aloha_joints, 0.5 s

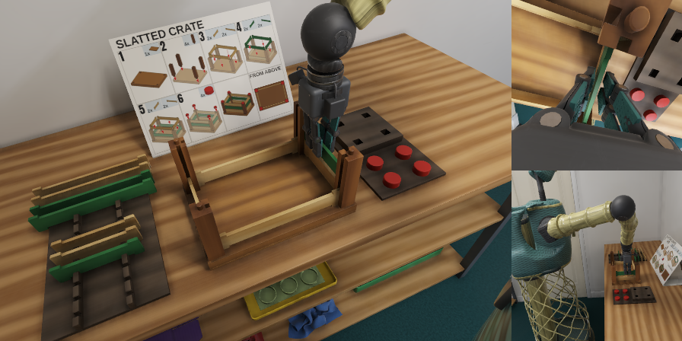R joints 116 45 36 125 85 51 -92, 573 -230 906, 1 0 -100, -26 -97 0, 17. Torso joints 754. Base. Camera 213 162 1361, 60 -37 -71, -60 -79 -9
[2.018, 0.789, 0.628, 2.183, 1.480, 0.894, -1.601, 0.15, 0.754, 0.000, 0.000, 0.000]

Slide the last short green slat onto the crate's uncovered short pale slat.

[2.048, 0.796, 0.632, 2.195, 1.506, 0.911, -1.613, 0.14, 0.754, 0.000, 0.000, 0.000]
